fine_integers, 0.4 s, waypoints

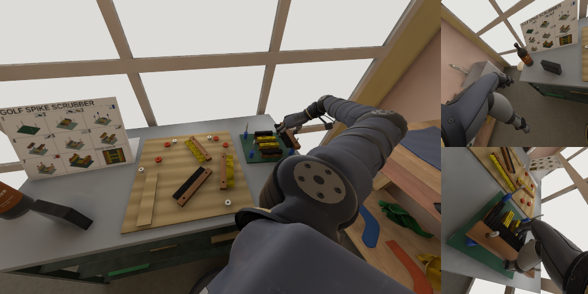R 200 -766 95, 17 -19 -97, 74 67 0, 58, tips 16 8 124, 24 82 125, 7 82 125, -10 43 56, -22 42 51. L 401 303 462, 0 0 -100, -100 0 0, 96, tips 15 12 123, 21 -106 124, 4 -106 125, -13 -107 122, -28 -104 102. Base. Head -52 44. Camera 100 -65 604, 44 -57 -70, -79 -61 0
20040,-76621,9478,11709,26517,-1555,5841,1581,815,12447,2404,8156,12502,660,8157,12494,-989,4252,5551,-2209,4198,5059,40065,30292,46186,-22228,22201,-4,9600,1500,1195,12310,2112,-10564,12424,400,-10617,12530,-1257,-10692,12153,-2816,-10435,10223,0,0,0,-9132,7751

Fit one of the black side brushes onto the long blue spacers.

19987,-76582,7152,11712,26516,-1577,4345,1709,2813,12248,2323,7251,12411,604,7200,12327,-1000,4272,5536,-2173,4199,5050,40074,30345,46168,-22231,22202,-10,9600,1499,1195,12310,2112,-10563,12425,400,-10616,12531,-1257,-10692,12153,-2817,-10435,10223,-1,0,-4,-9126,7752
